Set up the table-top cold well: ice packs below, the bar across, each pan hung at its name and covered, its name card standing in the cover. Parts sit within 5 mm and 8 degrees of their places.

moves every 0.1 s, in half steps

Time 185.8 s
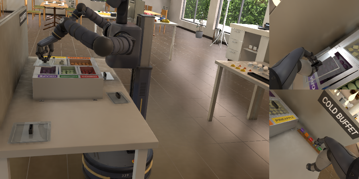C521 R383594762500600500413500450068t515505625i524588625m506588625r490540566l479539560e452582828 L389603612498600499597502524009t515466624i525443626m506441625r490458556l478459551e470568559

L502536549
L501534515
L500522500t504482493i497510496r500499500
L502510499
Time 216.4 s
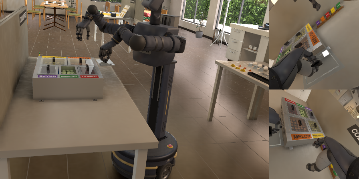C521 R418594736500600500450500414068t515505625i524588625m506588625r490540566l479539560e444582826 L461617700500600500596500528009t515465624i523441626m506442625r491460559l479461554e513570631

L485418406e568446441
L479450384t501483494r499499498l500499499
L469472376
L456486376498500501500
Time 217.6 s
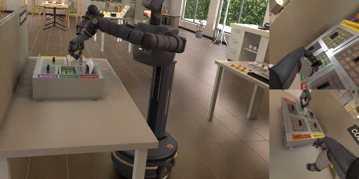C521 R418593736500600500450500414068t515505625i524588625m506588625r490540566l479539560e444582826 L423601632499600500596501528009t515465624i523441626m506442625r490458556l478459551e524568619

L448540446
L471542472
L490534494
L499520503
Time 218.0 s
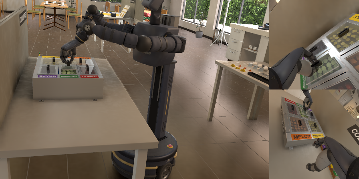C521 R418593736500600500450500414068t515505625i524588625m506588625r490540566l479539560e444582826 L416609624498600500596502528009t515465624i523441626m506442625r490458556l478459551e520573623

L500510504
hold
hold
hold
hold
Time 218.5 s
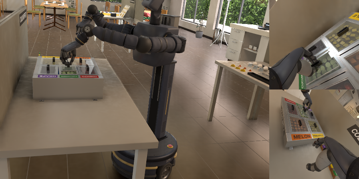C521 R418593736500600500450500414068t515505625i524588625m506588625r490540566l479539560e444582826 L416610625498600499596502528009t515465624i523441626m506442626r490458556l478459551e520574623

hold
L502504499499502503500
L504512500500504504500
L504518500
L502518499
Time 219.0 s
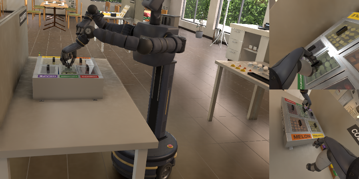C521 R418593736500600500450500414068t515505625i524588625m506588625r490540566l479539560e444582826 L417613625496600500596504526009t515465624i523441626m506442625r490458556l478459551e521576621

L500516500
L500514500
hold
Lt500483494i499509497r500499499l500499499
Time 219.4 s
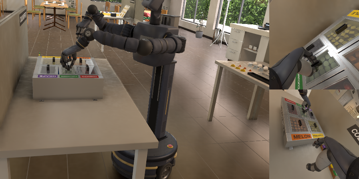C521 R418593736500600500450500414068t515505625i524588625m506588625r490540566l479539560e444582826 L416615625496600500596504526009t515465624i523441626m506442625r490458556l478459551e521578621

hold
hold
R480506509500506500500t500508500i500492500m500492500 Lt500491497i499504498m500505498
R455512518500512500500t500511500i500488500m500488500 L500498500t501500500i499500500m500501500r500501501l500501501
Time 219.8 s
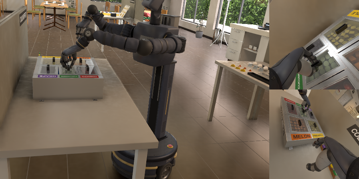C521 R416594736500600500448500414064t515507625i524586626m506586625r490540566l479539560e445582827 L417615625496600500596504527009t514466624i524441626m507441626r490457555l478458550e521578621

R423520530500518500500t500511500i500488500m500488500 Lt500501500i500498500m500499500e500492500
R397528540500524500500t500510500i500488500m500488500 Lt500502500i500497500m500497500
R382534546500530500500t500510500i500488500m500488500e503504501 L500498500t500503500i500496500m500496500
R377534546500532500500t500509500i500488500m500488500e492500493 L500494500t500506500i500494500m500493500r500501502l501500501
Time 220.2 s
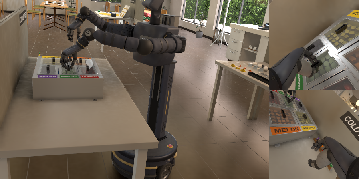C521 R396599744500600500435500424034t515521625i524570626m506570625r490540566l479539560e446583828 L416615625496600500596504526015t515469624i523438626m507438626r490458556l478459551e521577621

R375534547501530502500t500510500i500494500m500495500e488496491 L500478500t500504500m500495500r500501504l501502503
R376538549501530502500t500504500i500496500m500496500 L506458499l501502505
R376538549499532503500t500505500 L534444495r500501506l500500504
R375538547501532502500t500503499i500497499m500498499 L569442490500498500500l500500502
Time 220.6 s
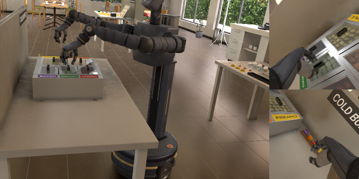C521 R370608755501600500419500441019t515529625i524563626m506563625r490540566l479539560e442581825 L419607625496600499596504526024t515472624i523434626m507434626r490459561l478461556e523573620

R377538546501530502500t500509497i499495498m500496498r500500498l500500498 L602454483502494499500r500500504l500500502
R379540545501530502500t500502500i499500500m500499500r499500500l501500500 L621472480501492497500r500500502e600482441
R379544545501530502500i500502501m500501501r500500501 L630480480501492497500r500500502l500500502e614484445
R382548543499530503500r500500501l500500501 L631484482501494497500
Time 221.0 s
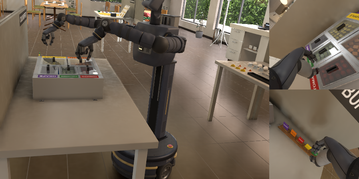C521 R344617765502600500408501460013t515533624i523561625m506561625r490540566l479539559e433578815 L443600621496600499595504531024t515473624i523433626m507434626r490460565l478461558e544569607

R400550538500526504500 L631486482501494497500
R424550527502520504500 L632488479501494497500l501500501
R456544515501512502500 L633490481503492496500
R484536504 L633490481503492496500
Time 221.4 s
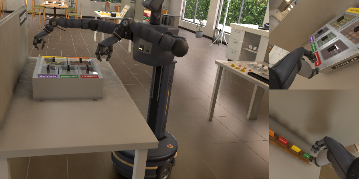C521 R327627772501600500403501474015t515532625i524562626m506562625r490540566l478539560e426578804 L471597616497600499593503536024t515473624i523433626m507434626r490460566l479461559e570570601

R497520499 L633492481501494497500e624500503
L633492481501494497500
L633492481501492497500
L633494481501492497500
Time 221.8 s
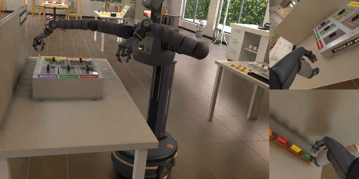C521 R327630772500600500403500474015t515532625i524562626m506562625r490540566l478539560e425578804 L499595612498600499591502541024t515473624i523433626m507434626r490460566l479461559e597572603

L631494482501494497500
L631494482503494496500
L630494480503494496500
L626494480501492497500
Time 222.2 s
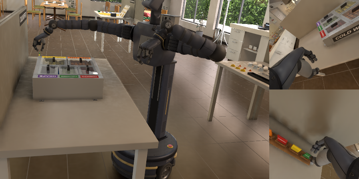C521 R327630772500600500403500474015t515532625i524562626m506562625r490540566l478539560e425578804 L527594608499600500589501546024t515473624i523433626m507434626r490460566l479461559e624575615

L611496483
L591496487502496499500
L563498491502496499500
L539498493e522510524
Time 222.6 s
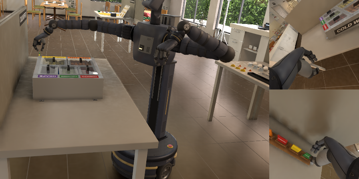C521 R327630772500600500403500474015t515532625i524562626m506562625r490540566l478539560e425578804 L546593605499600500587501549024t515473624i523433626m507434626r490460566l479461559e640578630

Re501494502 L518500495e506512506
R500500500 Le499508498
L500500500
hold
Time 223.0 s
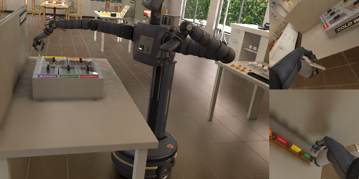C521 R327630772500600500403500474015t515532625i524562626m506562625r490540566l478539560e425577804 L549593604500600500587500549024t515473624i523433626m507434626r490460566l479461559e641580631

hold
R500506500
R499514498
R499524498
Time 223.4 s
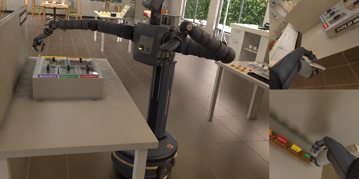C521 R327631772500600500403500474015t515532625i524562626m506562625r490540566l478539560e425578804 L549593604500600500587500549024t515473624i523433626m507434626r490460566l479461559e641580631

R500530500
R501526502
R500518500
R500510500
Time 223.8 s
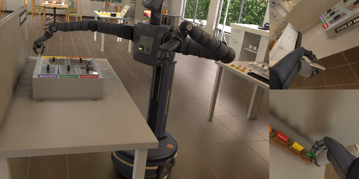C521 R327636772500600500403500474015t515532625i524562626m506562625r490540566l478539560e425579803 L549593604500600500587500549024t515473624i523433626m507434626r490460566l479461559e641580631

hold
hold
hold
R500500500t500506500i500494500m500495500
R500502500
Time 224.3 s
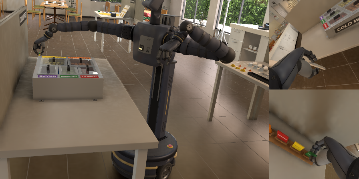C521 R327637772500600500403500474009t515535625i524559626m506560625r490540566l478539560e425579803 L549593604500600500587500549024t515473624i523433626m507434626r490460566l479461559e641580631

Rt500506500i500494500m500495500
Rt500505500i500493500m500495500
Rt500505500m500495500
Rt500500499i500498499m500494500
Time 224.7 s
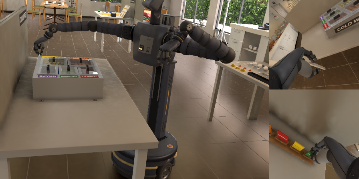C521 R327637772500600500403500474001t515538625i524554627m506555626r490540566l478539560e425579803 L549593604500600500587500549024t515473624i523433626m507434626r490460566l479461559e641580631

Rt500507497i499495498m500498498
R500498500t501514495i498494497m500497497r500500497l501501498
R500478500t501519494i498492497m499496497
R501450497m499495497r500500497l501501497
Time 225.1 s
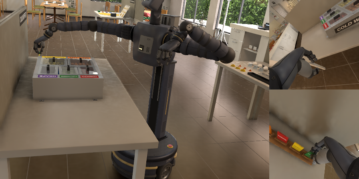C521 R327634772500600500403500474000t515540624i524554626m506555625r490540564l479540558e425579803 L549593604500600500587500549024t515473624i523433626m507434626r490460566l479461559e641580631

R509420486t502516495i498491497m499494497r500500497
R519402472501498502500t502515494m500493496r500500497l500500498
R538404443r500500497l500500498
R553418417
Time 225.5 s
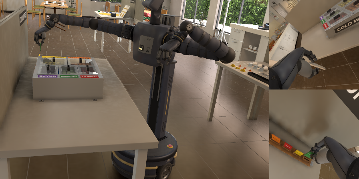C521 R332615763499600500404499474000t515540624i525553626m506555625r490540560l479540555e426576806 L549593604500600500587500549024t515473624i523433626m507434626r490460566l479461559e640580631

R563436398500500500500r500501497l500501498
R566450391e497484490
R569458388e492476481
R571464387500500500500m499493497r500501498l500501498
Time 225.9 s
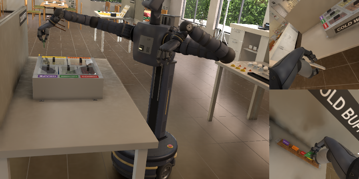C521 R347604739499600500403499474000t515540624i525553626m507555625r490541558l478541553e426572804 L549593604500600500587500549024t515473624i523433626m507434626r490460566l479461559e640580631

R571470387
R571474387498498501500
R573478386t503515495r499501499l500500499
R573480386
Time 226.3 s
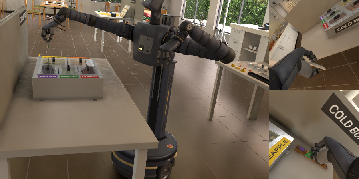C521 R362599715498600500404498473000t515540624i525553626m506555625r490542556l478542551e422568795 L549593604500600500587500549024t515473624i523433626m507434626r490460566l479461559e640580631

R572482384500500500500e480470429
R572482384e482464416
R572484384e486468410
R572486384e491472407
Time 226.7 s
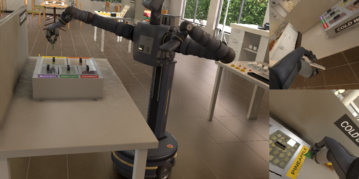C521 R377595689497600500404497473000t515540625i525553626m506555625r490542556l478542551e418562778 L549593604500600500587500549024t515473624i523433626m507434626r490460566l479461559e640580631

R572486384498498501500e497472402
R573486386e503474396
R574488385e511476390
R572490384e519478388
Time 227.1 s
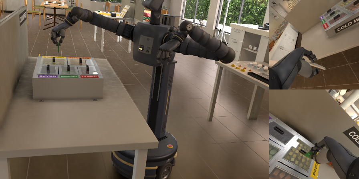C521 R392593664497600499404497473000t515540625i525553626m506555625r490542556l478542551e418556755 L549593604500600500587500549024t515473624i523433626m507434626r490460566l479461559e640580631

R572492384499500503500e529482385
R572492384e538486384
R573496386e547492384
R572500389e554498389
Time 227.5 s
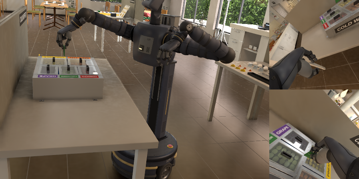C521 R408591639496600499404496473000t515540625i525553626m506555625r490542556l478542551e426553730 L549593604500600500587500549024t515473624i523433626m507434626r490460566l479461559e640580631

R561510403e553506405
R549518422e547510427
R528526455
R511530483
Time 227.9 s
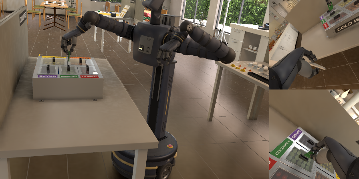C521 R417596625496600499404496473000t515540625i525553626m506555625r490542556l478542551e435555713 L549593604500600500587500549024t515473624i523433626m507434626r490460566l479461559e640580631

R499522498498500501500
R498510501
R500504500i497490496r500501500
hold
